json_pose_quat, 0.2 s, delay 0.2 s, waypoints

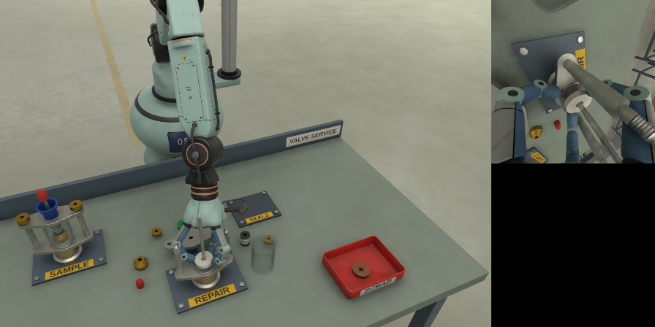R 596 -113 872, 41 -17 -89, 68 -60 43, 44, tips 0 -29 133, 26 14 134, -28 14 135. Base. Camera 1126 -243 1566, -73 31 -61, 40 92 0
{"arm": {"position": [0.596, -0.113, 0.872], "rotation": [0.171, 0.880, 0.415, 0.152], "gripper": 0.044, "thumb": [0.000, -0.029, 0.133], "index": [0.026, 0.014, 0.134], "middle": [-0.028, 0.014, 0.135]}, "base": [0.000, 0.000, 0.000]}

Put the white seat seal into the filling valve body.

{"arm": {"position": [0.597, -0.112, 0.871], "rotation": [0.171, 0.880, 0.417, 0.151], "gripper": 0.056, "thumb": [0.000, -0.036, 0.137], "index": [0.032, 0.019, 0.138], "middle": [-0.033, 0.018, 0.138]}, "base": [-0.001, 0.000, 0.000]}
